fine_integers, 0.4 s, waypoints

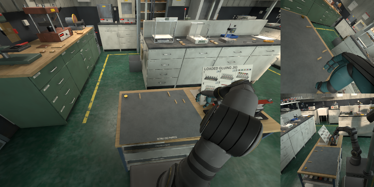R 406 -254 180, 0 0 -100, 97 26 0, 38, tips 13 14 105, 18 65 105, 3 65 105. Base. Camera 22 153 633, 74 -8 -66, -10 -99 0
40589,-25415,17964,19138,24902,-28,3813,1297,1386,10476,1753,6456,10537,303,6463,10533,0,0,0

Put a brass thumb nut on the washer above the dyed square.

40657,-25672,17846,19149,24909,-38,3808,1314,1319,10471,1751,6445,10538,305,6469,10528,-139,901,2
